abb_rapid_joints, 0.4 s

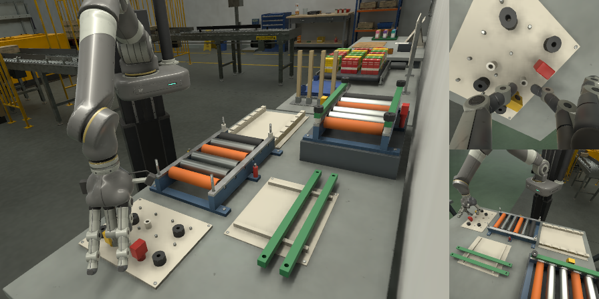R joints 18 57 -4 78 -7 49 -12, 683 -235 53, 5 -2 -100, 91 -41 5, 26, tips 0 -26 176, 30 119 162, 0 23 178, -30 123 159. Torso joints 874. Base. Camera 1299 -231 538, -81 38 -45, 46 89 -8
MoveAbsJ [17.8,57.1,-4.4,78.3,-7.5,48.5,-12.3], vmax, fine, tool0;
g_MoveTo 25.7;
Set_thumb [0.0,-25.8,175.6];
Set_index [30.3,118.9,162.0];
Set_middle [0.0,23.3,177.9];
Set_ring [-30.3,122.5,159.0];
Set_torso [874.2];
Set_base [0.0,0.0,0.0];

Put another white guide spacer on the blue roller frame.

MoveAbsJ [17.3,59.0,-5.0,77.8,-6.3,46.9,-9.7], vmax, fine, tool0;
g_MoveTo 25.4;
Set_thumb [0.0,-25.3,175.5];
Set_index [30.3,124.4,156.4];
Set_middle [0.0,22.6,177.9];
Set_ring [-30.3,125.7,155.9];
